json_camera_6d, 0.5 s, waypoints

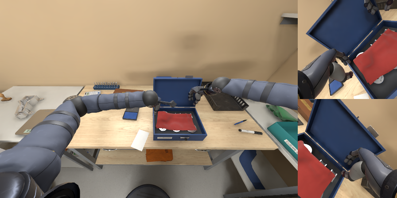R 285 12 645, 0 73 68, -19 -67 72, 28, tips 15 25 125, 23 68 125, 6 68 125, -10 41 66, -22 39 60. L 48 73 634, 1 73 69, -27 66 -70, 28, tips 15 -25 124, 23 -69 125, 6 -69 125, -10 -40 66, -22 -39 60. Base. Head 10 43. Camera 1540, 0 -73 -69
{"right": {"position": [0.285, 0.012, 0.645], "rotation": [-0.982, 0.127, -0.140, -0.189, -0.673, 0.715], "gripper": 0.028, "thumb": [0.015, 0.025, 0.125], "index": [0.023, 0.068, 0.125], "middle": [0.006, 0.068, 0.125], "ring": [-0.010, 0.041, 0.066], "little": [-0.022, 0.039, 0.060]}, "left": {"position": [0.048, 0.073, 0.634], "rotation": [0.964, 0.179, -0.198, -0.267, 0.665, -0.698], "gripper": 0.028, "thumb": [0.015, -0.025, 0.124], "index": [0.023, -0.069, 0.125], "middle": [0.006, -0.069, 0.125], "ring": [-0.010, -0.040, 0.066], "little": [-0.022, -0.039, 0.060]}, "base": [0.000, 0.000, 0.000], "head": [0.171, 0.758]}

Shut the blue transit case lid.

{"right": {"position": [0.266, -0.108, 0.579], "rotation": [-1.000, 0.010, -0.010, -0.014, -0.664, 0.748], "gripper": 0.028, "thumb": [0.015, 0.025, 0.124], "index": [0.023, 0.068, 0.125], "middle": [0.006, 0.068, 0.125], "ring": [-0.010, 0.041, 0.066], "little": [-0.021, 0.039, 0.060]}, "left": {"position": [-0.071, 0.091, 0.572], "rotation": [0.964, 0.179, -0.198, -0.267, 0.661, -0.701], "gripper": 0.029, "thumb": [0.015, -0.025, 0.124], "index": [0.023, -0.069, 0.125], "middle": [0.006, -0.069, 0.125], "ring": [-0.010, -0.040, 0.066], "little": [-0.021, -0.039, 0.059]}, "base": [0.000, 0.000, 0.000], "head": [0.170, 0.758]}
